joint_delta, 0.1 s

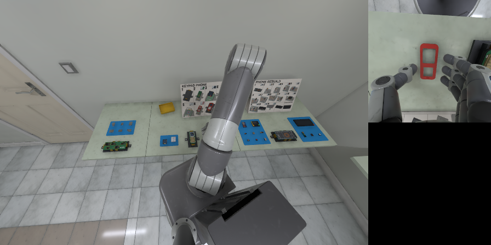R joints 50 42 3 128 -15 11 -104, 327 -290 48, 0 0 -100, 42 91 0, 58, tips 0 -41 176, 30 40 178, 0 40 178, -30 40 178. Torso joints 858. Base. Head -28 55. Camera 4 122 916, 51 -27 -82, -47 -88 0

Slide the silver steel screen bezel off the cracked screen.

R470467497514529524487501t500499500i500500500m500500500r500500500 B500500500
